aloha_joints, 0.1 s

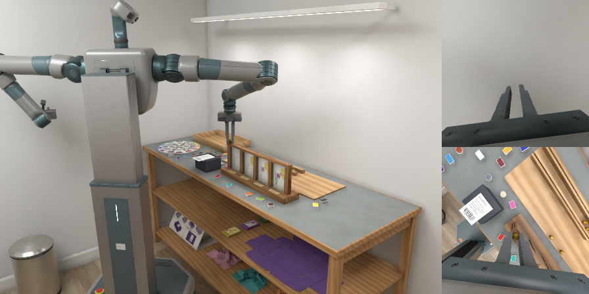R joints 52 88 -84 130 -113 67 48, 344 -460 195, 0 0 -100, -1 -100 0, 17. L joints 16 98 -92 129 121 96 146, 361 652 359, 87 50 4, 50 -87 -1, 22. Torso joints 907. Base. Camera -1623 -722 774, 94 15 -30, 15 -99 -2
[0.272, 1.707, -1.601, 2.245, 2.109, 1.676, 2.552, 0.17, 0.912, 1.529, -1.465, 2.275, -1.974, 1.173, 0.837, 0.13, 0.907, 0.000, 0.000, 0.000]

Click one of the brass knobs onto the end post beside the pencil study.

[0.272, 1.707, -1.600, 2.246, 2.109, 1.676, 2.550, 0.17, 0.913, 1.521, -1.464, 2.269, -1.967, 1.183, 0.844, 0.28, 0.907, 0.000, 0.000, 0.000]
